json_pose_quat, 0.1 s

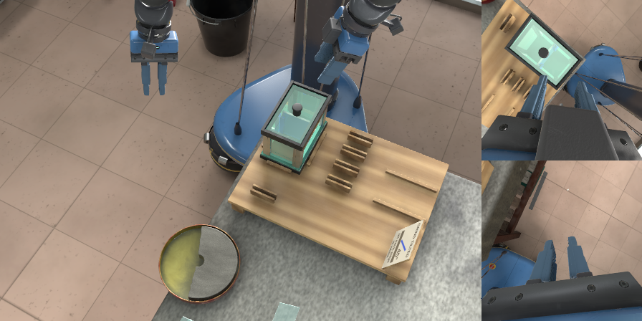R 516 -140 181, 37 6 -93, 60 -77 19, 22. L 352 181 249, 19 -31 -93, -86 -52 0, 46. Base. Camera 1060 408 1091, -44 -27 -85, -49 87 -3
{"right": {"position": [0.516, -0.140, 0.181], "rotation": [0.033, 0.923, 0.334, 0.188], "gripper": 0.022}, "left": {"position": [0.352, 0.181, 0.249], "rotation": [0.091, 0.855, -0.483, 0.163], "gripper": 0.046}, "base": [0.000, 0.000, 0.000]}

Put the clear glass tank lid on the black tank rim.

{"right": {"position": [0.517, -0.140, 0.181]}, "left": {"position": [0.348, 0.182, 0.251], "rotation": [0.092, 0.855, -0.484, 0.163]}}
